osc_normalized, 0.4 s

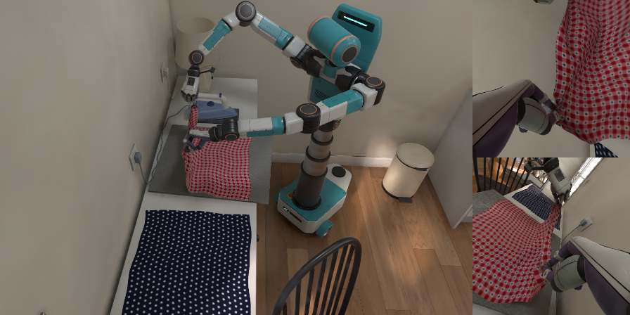R 535 -442 215, 1 0 -100, 84 55 0, 0, tips 22 47 119, 21 61 122, 7 36 87, -9 31 82, -19 33 74. L 771 -181 230, 70 -9 -71, -10 97 -22, 0, tips 23 -49 118, 21 -63 123, 7 -36 87, -9 -31 79, -19 -32 72. Camera 1374 751 1309, -48 -51 -71, -74 68 2

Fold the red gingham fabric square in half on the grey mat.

[-0.007, -0.006, 0.000, 0.000, 0.000, -0.006, 1.00, 0.000, 0.000, 0.000, 0.000, 0.000, 0.000, 0.000, 0.000, 0.000, 0.000, 0.000, 0.000, 0.000, 0.000, 0.000, -0.004, -0.008, 0.000, 0.000, 0.000, 0.000, 1.00, 0.000, 0.000, 0.000, 0.000, 0.000, 0.000, 0.000, 0.000, 0.000, 0.000, 0.000, 0.000, 0.000, 0.000, 0.000]
